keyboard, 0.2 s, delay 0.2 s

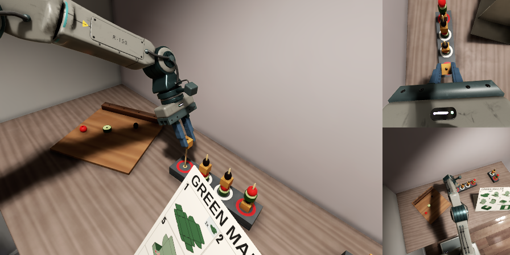R 21 405 468, 39 87 -31, -63 0 -78, 23. Base. Camera 547, 5 61 79, 100 -8 0

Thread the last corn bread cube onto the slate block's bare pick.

> f7 x1
